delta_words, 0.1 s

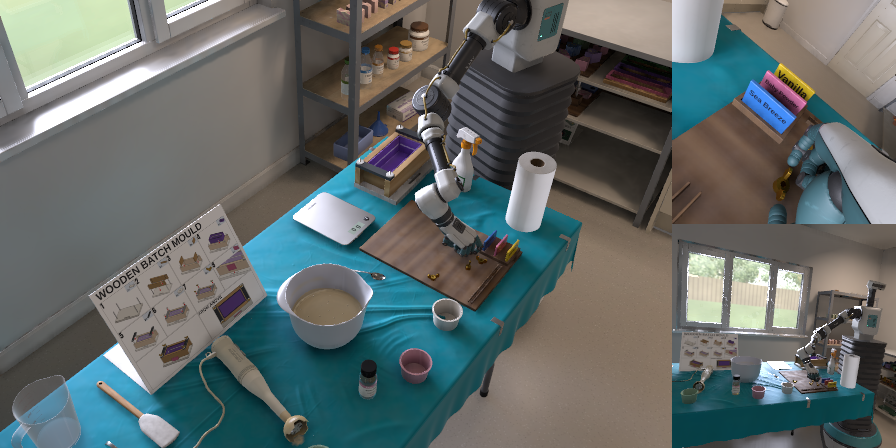R 379 1418 1451, 6 99 11, 89 0 -45, 27, tips 16 18 107, 16 76 108, 6 44 74, -10 40 66, -22 39 60. Base. Camera 1434, 0 67 74, 100 0 0

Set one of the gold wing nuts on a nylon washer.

R up 4t501499500i500500500m500500499r500500500l500500500 B500500500
